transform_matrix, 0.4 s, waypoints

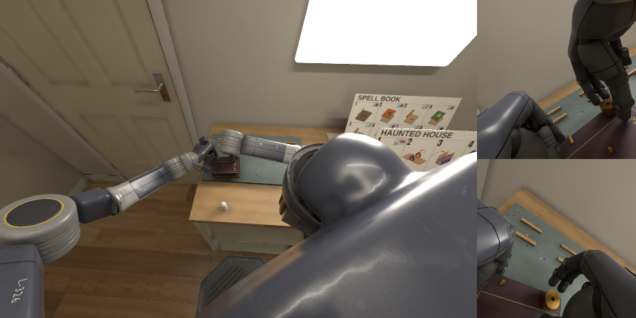R 442 -338 69, 0 0 -100, 62 -79 0, 36, tips 15 21 125, 24 72 125, 6 72 125, -10 40 66, -22 39 59. L 511 -283 54, 1 -49 -87, -50 75 -43, 0, tips 21 -44 80, 18 -47 124, 6 -43 75, -10 -40 66, -22 -39 60. Base. Head -41 52. Camera 90 -52 628, 46 -41 -79, -66 -75 0
right matrix: 0.787 0.617 -0.001 0.442 0.617 -0.787 0.002 -0.338 0.001 -0.002 -1.000 0.069; gripper: 0.036; thumb: 0.015 0.021 0.125; index: 0.024 0.072 0.125; middle: 0.006 0.072 0.125; ring: -0.010 0.040 0.066; little: -0.022 0.039 0.059
left matrix: -0.864 -0.503 0.010 0.511 -0.443 0.751 -0.489 -0.283 0.239 -0.427 -0.872 0.054; gripper: 0.000; thumb: 0.021 -0.044 0.080; index: 0.018 -0.047 0.124; middle: 0.006 -0.043 0.075; ring: -0.010 -0.040 0.066; little: -0.022 -0.039 0.060
base: 0.000 0.000 0.000
head: -0.720 0.902

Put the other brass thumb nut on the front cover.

right matrix: 0.486 0.874 -0.004 0.441 0.874 -0.486 0.002 -0.339 0.000 -0.005 -1.000 0.068; thumb: 0.015 0.022 0.124; little: -0.021 0.039 0.059
left index: 0.017 -0.048 0.124; middle: 0.006 -0.043 0.074; little: -0.022 -0.039 0.061
head: -0.719 0.902
